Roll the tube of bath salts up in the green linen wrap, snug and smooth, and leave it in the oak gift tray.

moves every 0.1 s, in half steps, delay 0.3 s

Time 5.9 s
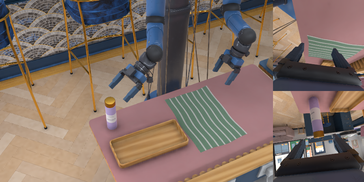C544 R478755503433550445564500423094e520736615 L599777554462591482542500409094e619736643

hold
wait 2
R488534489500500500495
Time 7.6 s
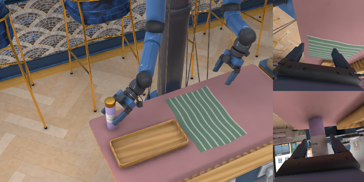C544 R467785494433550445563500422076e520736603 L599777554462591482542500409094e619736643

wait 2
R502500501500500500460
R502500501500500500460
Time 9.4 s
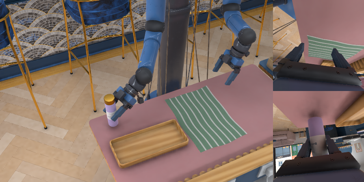C544 R468779495436556448562499422050e520737604 L599777554462591482542500409094e619736643

R578496522520504470500
R577496524519506467500
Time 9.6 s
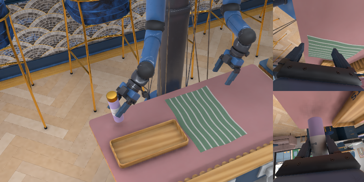C544 R475776497441566453561498421050e520737604 L599777554462591482542500409094e619737643

R578496525519506467500
R581498524521504468500
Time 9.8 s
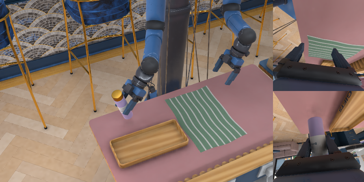C544 R483776500449575459560497420050e520737603 L599777554462591482542500409094e619736643

R586500525521504468500
R587500526518506469500
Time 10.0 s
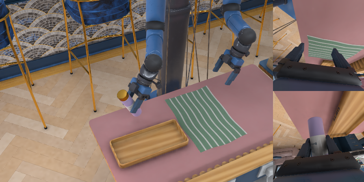C544 R492776502458584466557496418050e520736602 L599777554462591482542500409094e619736643

R592502527518506469500
R593504528521504468500
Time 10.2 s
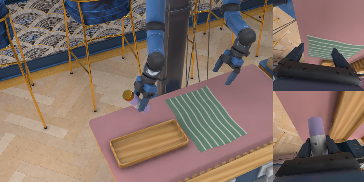C544 R501776505468591473555495417050e520736600 L599777554462591482542500409094e619736643

R598508529521504468500
R604512531521506468500
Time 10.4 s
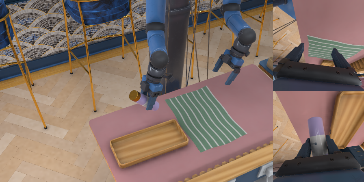C544 R510777508478596480553494415050e520736598 L599777554462591482542500409094e619736643

R607516533519506467500
R610518533519504467500
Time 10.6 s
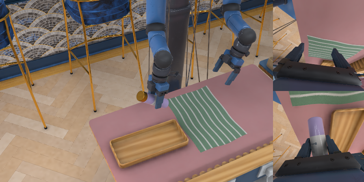C544 R520777511489599488551495414050e520736596 L599777554462591482542500409094e619736643

R610518533520504470500
R610518533520504470500
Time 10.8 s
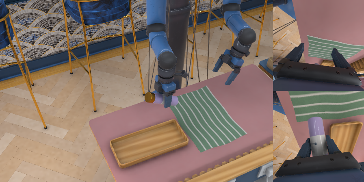C544 R532779514501600496549496413050e521736595 L599777554462591482542500409094e619736643

R613518532518506469500
R606520530518506469500
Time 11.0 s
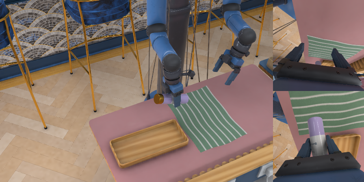C544 R544781518513599503547496412050e522736594 L599777554462591482542500409094e619736643

R581532524516504472500
R551542515514504478500
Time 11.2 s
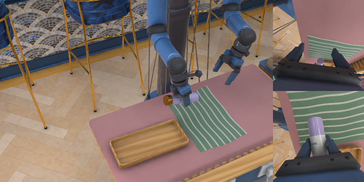C544 R556784521524597510545498411050e522736593 L599777554462591482542500409094e619736643

R524528508508504486500
hold
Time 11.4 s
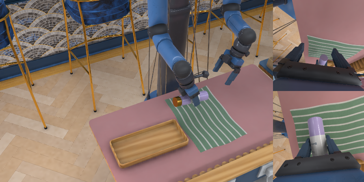C544 R570787525538591517543499410050e524736592 L599777554462591482542500409094e619736643

hold
hold
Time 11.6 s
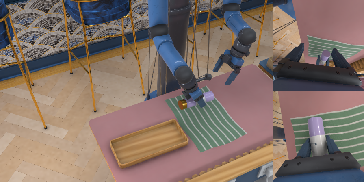C544 R574791527543588520542500409050e524736591 L599777554462591482542500409094e619736643

R502514501499498502500
R503528502
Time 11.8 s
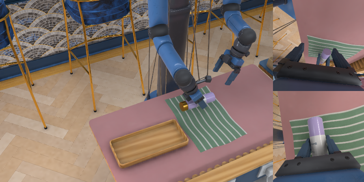C544 R574792527546587521541500409050e524736591 L599777554462591482542500409094e619736643

R502526501500498500500
R500516500500500500517
